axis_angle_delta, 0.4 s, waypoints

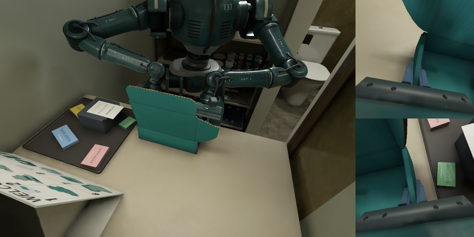R 378 -262 26, 50 -21 -84, -37 -93 1, 9. L 466 -61 35, 54 -22 -82, -37 -93 0, 9. Base. Camera 913 -196 529, -74 8 -67, 7 100 4

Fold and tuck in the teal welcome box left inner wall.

right position: 0.3 0.1 -0.2; rotation: -0.38 -0.92 0.07 2.3; gripper: 0.0
left position: 0.0 0.0 -2.6; rotation: 0.30 0.95 -0.10 0.8; gripper: 0.7
base: 0.0 0.0 0.0
